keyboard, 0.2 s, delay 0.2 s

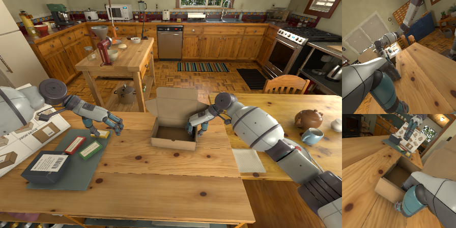R 140 619 531, 0 100 -1, -99 0 11, 3, tips 22 48 152, 29 72 154, 6 72 152. L -290 494 438, 15 99 2, -99 15 -1, 82, tips 21 -7 153, 30 -109 155, 6 -109 154. Base. Head 9 41. Camera 647, 0 66 75, 100 0 0

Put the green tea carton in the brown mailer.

R> x3 L> a44 f2 s2 e8 j2
